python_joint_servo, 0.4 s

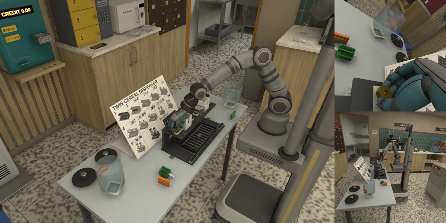R joints -15 26 33 100 -16 22 -1, 418 369 156, 0 0 -100, 58 81 0, 15, tips 13 26 104, 19 55 105, 5 52 104. Torso joints 476. Base. Camera -77 1111 887, 49 -66 -57, -81 -59 -1
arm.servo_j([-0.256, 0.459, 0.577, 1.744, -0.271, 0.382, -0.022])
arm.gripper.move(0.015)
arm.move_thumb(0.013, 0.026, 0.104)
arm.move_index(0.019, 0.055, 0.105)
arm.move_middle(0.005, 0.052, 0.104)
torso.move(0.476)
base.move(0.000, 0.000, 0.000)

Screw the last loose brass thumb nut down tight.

arm.servo_j([-0.902, 0.413, -0.023, 1.725, -0.632, 0.528, 1.013])
arm.gripper.move(0.000)
arm.move_thumb(0.018, 0.061, 0.085)
arm.move_index(0.017, 0.035, 0.098)
arm.move_middle(0.004, 0.037, 0.096)
